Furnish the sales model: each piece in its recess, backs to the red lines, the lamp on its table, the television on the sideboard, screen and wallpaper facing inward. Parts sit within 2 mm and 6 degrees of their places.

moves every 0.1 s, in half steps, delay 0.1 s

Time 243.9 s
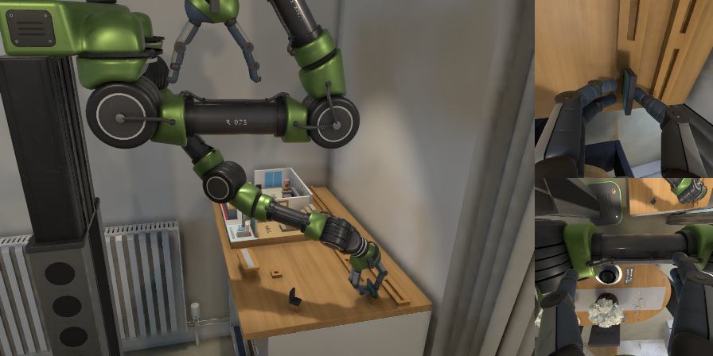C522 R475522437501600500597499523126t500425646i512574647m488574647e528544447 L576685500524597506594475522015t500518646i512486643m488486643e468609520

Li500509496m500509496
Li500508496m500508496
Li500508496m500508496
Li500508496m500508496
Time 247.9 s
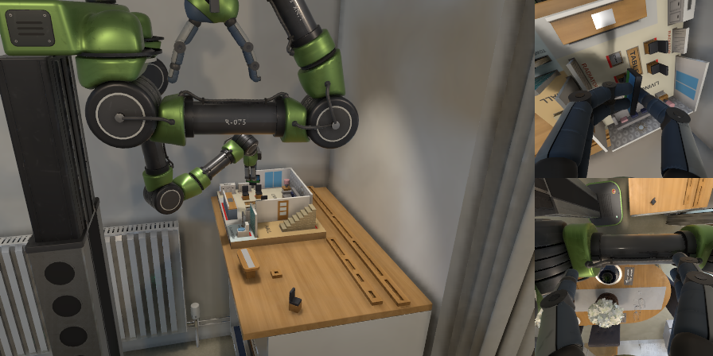C522 R475522438501600500597499523126t500425646i512574647m488574647e528544447 L481651635504595529510470595001t500521647i512503636m488503637e417631547

L415518619502468501500
L415536619503468499500
L417550616504470501500
L425560604503472499500
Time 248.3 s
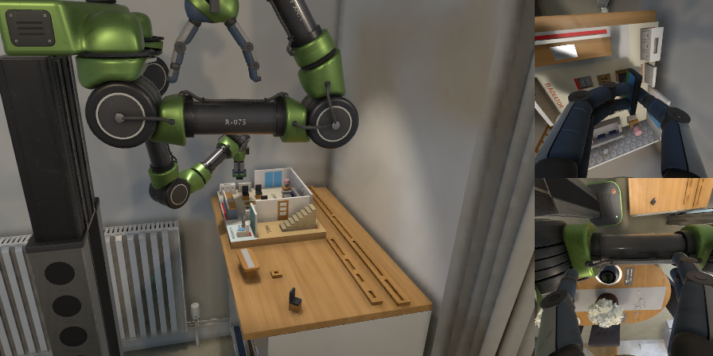C522 R475522438501600500597499523126t500425646i512574647m488574647e528544447 L467655655498595530492470595001t500521647i512503636m488503637e420630555

L436558587502476501500
L454546563502482501500
L470532542
L484514521
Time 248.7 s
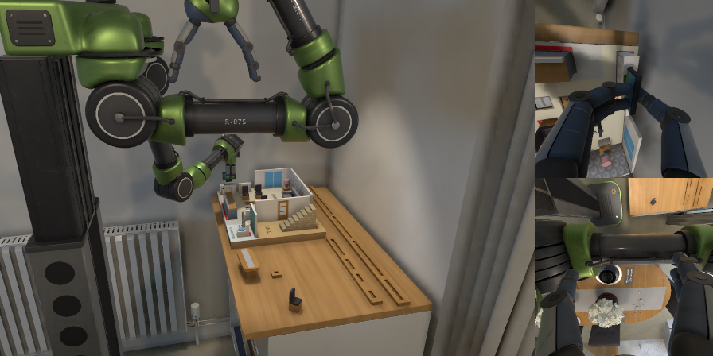C522 R475522438501600500597499523126t500425646i512574647m488574647e528544447 L456664670493595530480469593001t500521647i512503636m488503637e422628562

L493504507503498499500
hold
hold
hold
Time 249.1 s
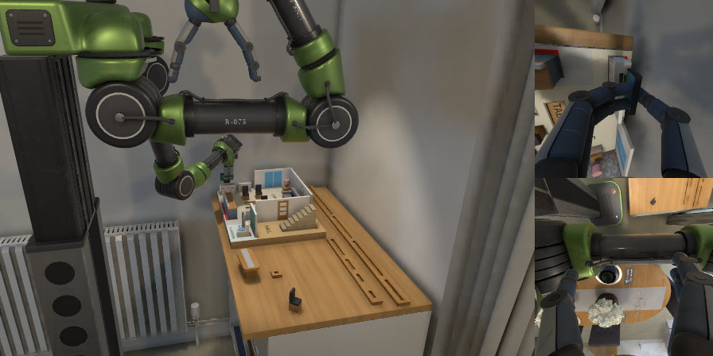C522 R475522438501600500597499523126t500425646i512574647m488574647e528544447 L455665672493595531478468592001t500521647i512503636m488503637e422628563

hold
hold
L499498497
L499498494
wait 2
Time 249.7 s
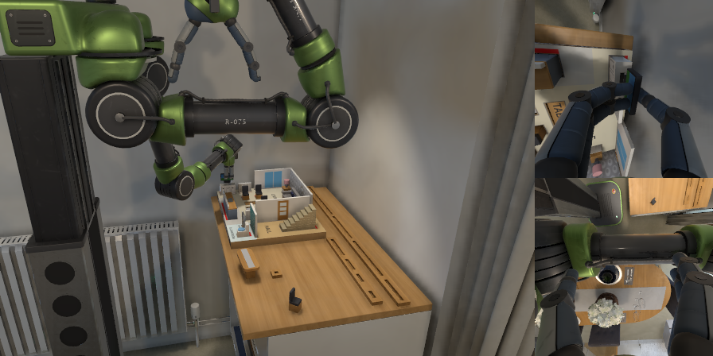C522 R475522438501600500597500523126t500425646i512574647m488574647e528544447 L455665671493595531478468592001t500521647i512503636m488503637e422628562

hold
hold
L500500500496500499500
L502502501491502499500
L502506501491502499500
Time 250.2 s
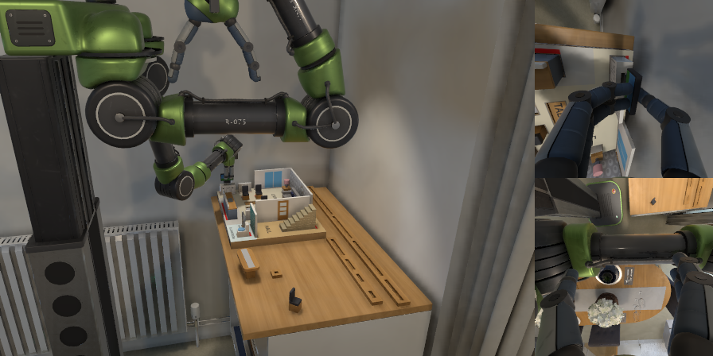C522 R475522438501600500597499523126t500425646i512574647m488574647e528544447 L455666671493595529479470593001t500521647i512503636m488503637e422628563

L500512500
L498514496
L498514496
L498512496
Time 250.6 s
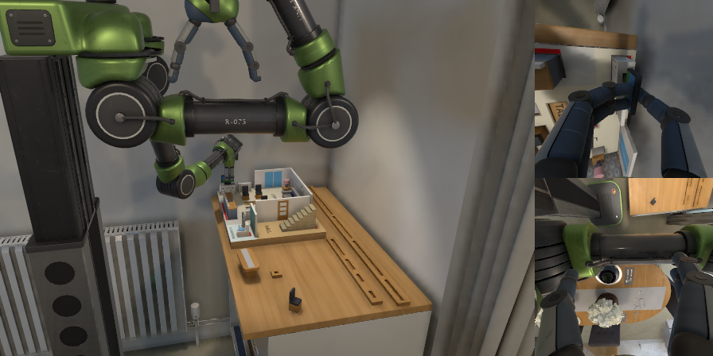C522 R475522438501600500597500523126t500425646i512574647m488574647e528544447 L456668671494596527479473594001t500521647i512503636m488503637e422628564

L498512499
L498508499
hold
hold
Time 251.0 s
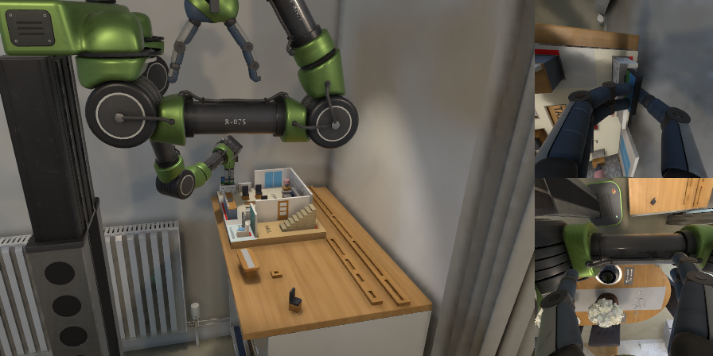C522 R475522438501600500597499523126t500425646i512574647m488574647e528544447 L456669671494596527479472594001t500521647i512503636m488503636e422628564

L498498499t500493498i500502499m500504498
L498496499t500499500i500501500m500501500
L498492499t500501500i500499500m500499500
L498490499t500503500i500497501m500497501
L498484499t500504500i500496501m500496501
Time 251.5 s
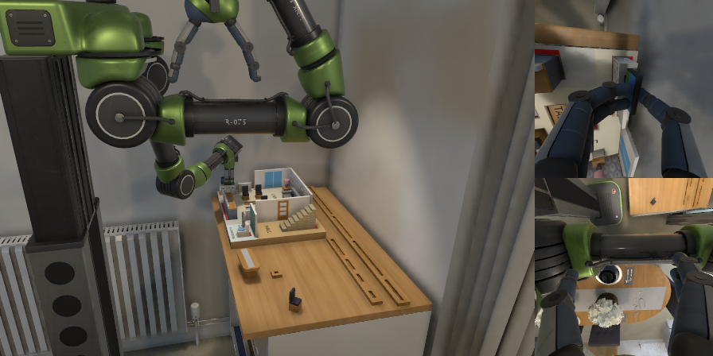C522 R475522438501600500597500523126t500425646i512574647m488574647e528544447 L456669672494596527479473594006t500524647i512501637m488501637e422628564

L498478496t500507499i500486504m500486504
L500456486498504499500t500513498i500476507m500476507
L504436472494508498500t500518498i500468508m500468508
L509432446491518496500t500519499i500465506m500465506
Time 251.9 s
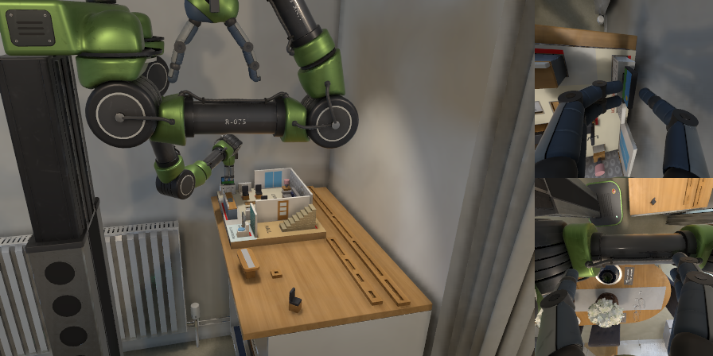C522 R475522438501600500597500523126t500425646i512574647m488574647e528544447 L456663670495596526481474594038t500536646i512480644m488480644e422628563

L515444419486526496500t500512500i500474503m500474503
L520468389484534495500i500484501m500484501
L524484368483540496500
L526494354485544497500m500496500
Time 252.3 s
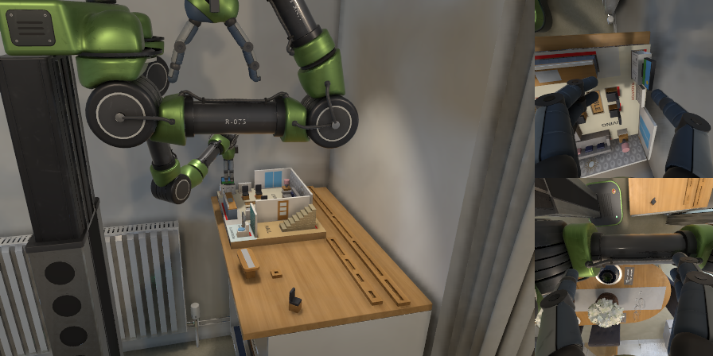C522 R475522438501600500597500523126t500425646i512574647m488574647e528544447 L459656653501598518497482598076t500548646i512455647m488455647e418630554

L526498350487546498500i500498500m500498500
L527500348487548498500
L529500349488548500500
L530500348488548500500
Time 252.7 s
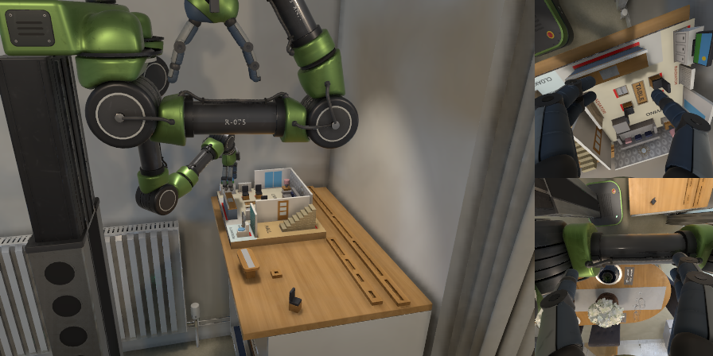C522 R475522438501600500597500523126t500425646i512574647m488574647e528544447 L465656628505599510525489596077t500548646i512453647m488453647e409632539

L529500349491546499500
L529500349491546499500
L529500349493548500500
L530500348493548500500
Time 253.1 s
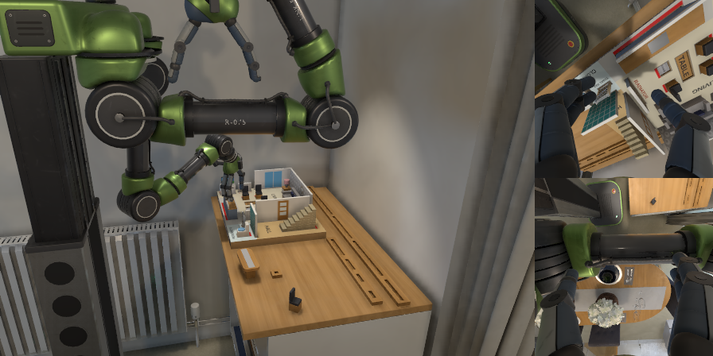C522 R475522438501600500597500523126t500425646i512574647m488574647e528544447 L470655602507600505550493586077t500548646i512453647m488453647e398630529

L530502348494548498500
L530504348492546497500
L529510349492546497500
L529522349489546498500
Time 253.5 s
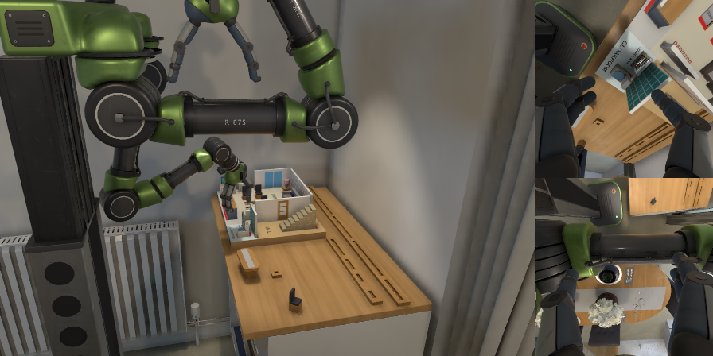C522 R475522438501600500597500523126t500425646i512574647m488574647e528544447 L475656576508600499572495569077t500548646i512453647m488453647e384627528

L529538349489548498500
L531556351489548498500
L530570352488546497500
L528576366487542498500
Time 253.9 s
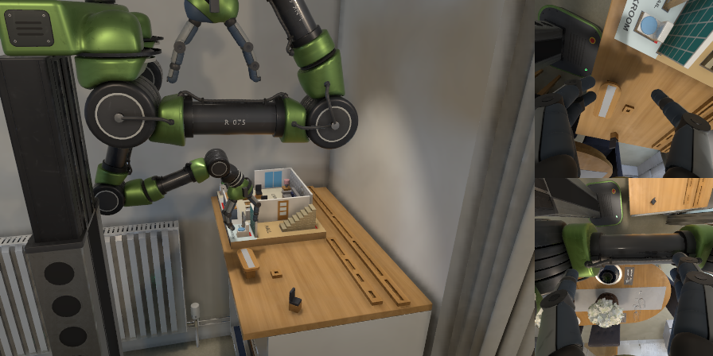C522 R475522438501600500597500523126t500425646i512574647m488574647e528544447 L480664551507599492588497547077t500548646i512453647m488453647e377626536

L523572384486536500500
L517554416488526500500
L511536443491518499500
L505520470
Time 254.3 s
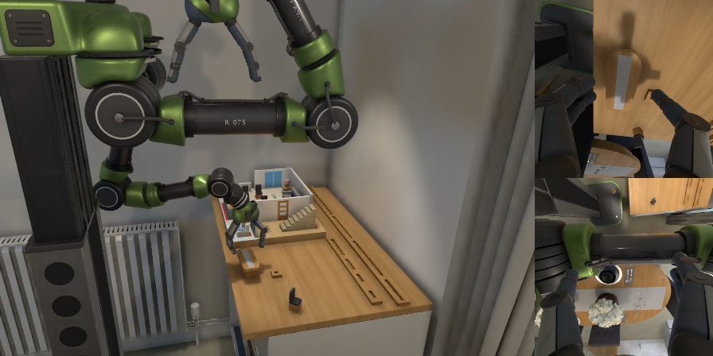C522 R475522438500600500597500523126t500425646i512574647m488574647e528544447 L484674534505599485595500531077t500548646i512453647m488453647e378626542

hold
L498502496
L498500499498500499500
hold
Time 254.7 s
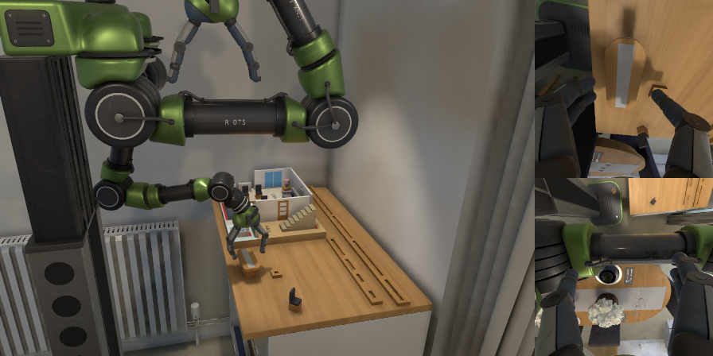C522 R475522438501600500597499523126t500425646i512574647m488574647e528544447 L484675533505599484596500529077t500548646i512453647m488453647e378626543

hold
L497506501t500496500i500504500m500504500
L497514501i500505500m500505500
L497522501t500496500
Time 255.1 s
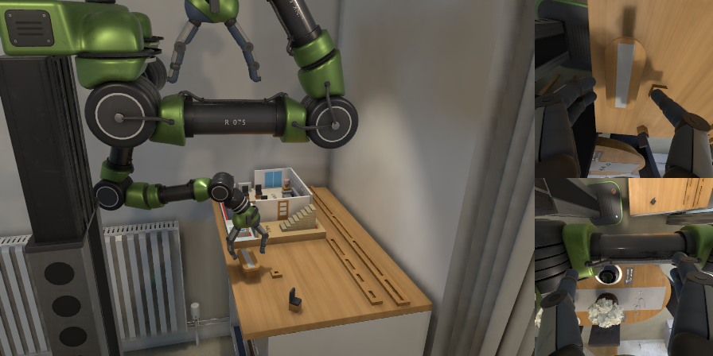C522 R475522438501600500597500523126t500425646i512574647m488574647e528544447 L484676533505598483596500529071t500545646i512457647m488457647e378626542

L497524501t500495500i500505500m500505500
L497522501t500495500i500505500m500505500
L497518501t500495500i500505500m500505500
L497512501t500495500i500505500m500505500
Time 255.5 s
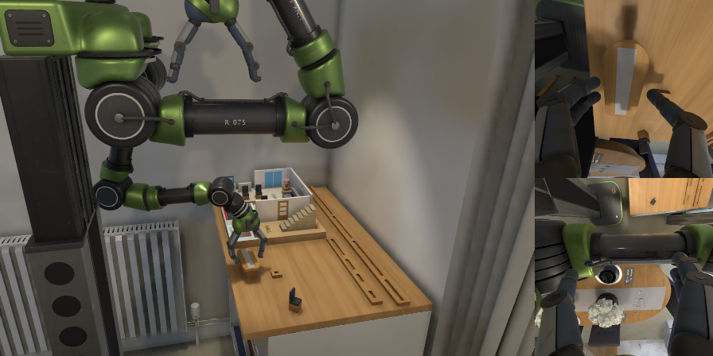C522 R475522438501600500597499523126t500425646i512574647m488574647e528544447 L484680533505598483596500529062t500540646i512461647m488461647e378626542

L498508499t500495500i500505500m500505500
Lt500495500i500505500m500505500
Lt500495500i500505500m500505500
Lt500495500i500505500m500505500
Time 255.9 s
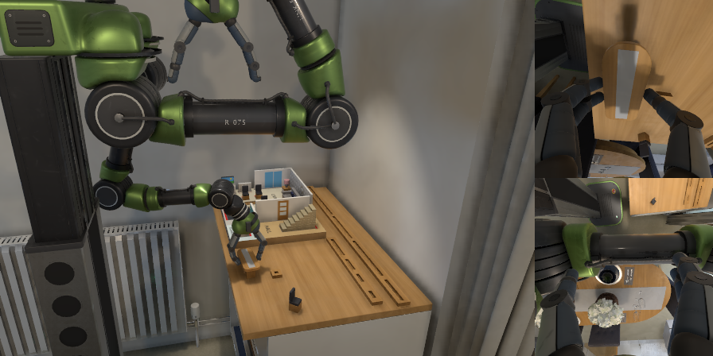C522 R475522438501600500597499523126t500425646i512574647m488574647e528544447 L484681533505598483596500529051t500535646i512466647m488466647e378626542

Lt500497499i500502499m500502499
Lt500492498i500505499m500505499
Lt500487497i500509498m500509498
Lt500486497i500511498m500511498
L497498501
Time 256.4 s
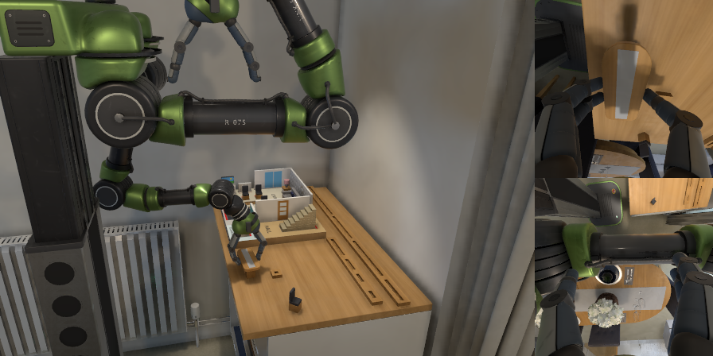C522 R475522438501600500597500523126t500425646i512574647m488574647e528544447 L484681533505598483596500529049t500533645i512467647m488467647e378626542

Li500512498m500512498
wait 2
L497488501
L498474503
L498448513500496500500
L499424528500490500500
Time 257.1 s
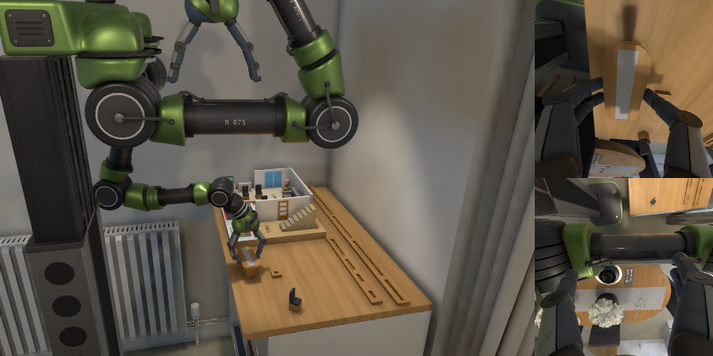C522 R475522438501600500597500523126t500425646i512574647m488574647e528544447 L484678534505598483596500530049t500533645i512467647m488467647e378626542

L500408555500480500500
L499400583500468500500
L499398614500458500500
L498398635500450500500
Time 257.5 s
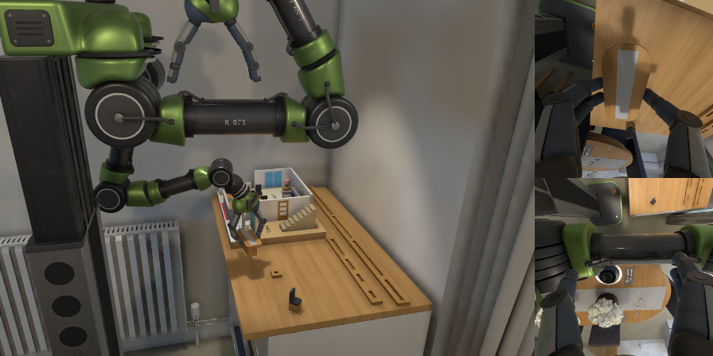C522 R475522438501600500597499523126t500425646i512574647m488574647e528544447 L484662546508598484590500544049t500533645i512467647m488467647e380627537

L499398648500444500500
L498400654502442501500
L499410655502442501500
L498424656502442501500
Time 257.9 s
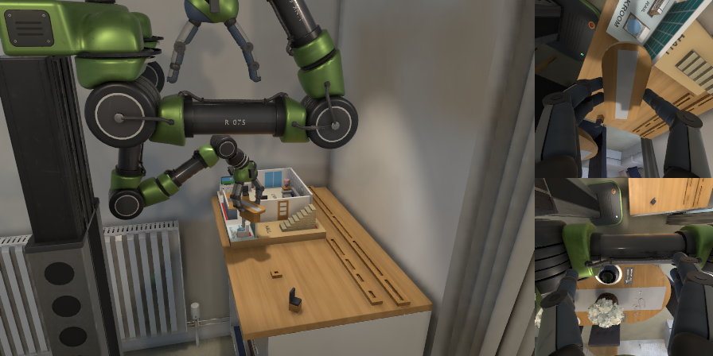C522 R475522438501600500597499523126t500425646i512574647m488574647e528544447 L484645571513598487570500571049t500533645i512467647m488467647e395630534

L499450655501442503500
L498472656501442503500
L499490655502442501500
L501500656502442501500
